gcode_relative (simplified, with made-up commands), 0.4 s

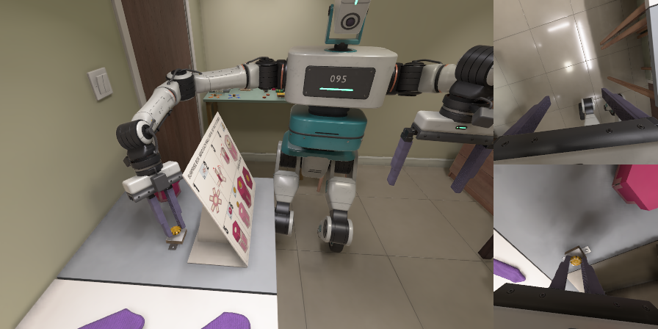R 572 -399 36, 18 29 -94, -86 52 0, 28. L 427 198 171, 0 0 -100, 0 -100 0, 128. Base. Camera 943 -115 512, -82 -19 -55, -22 98 -1

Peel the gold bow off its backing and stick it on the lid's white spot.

T1 G91 G1 X-60.5 Y-43.1 Z39.7 A0.0 B0.0 C0.0 S25.3
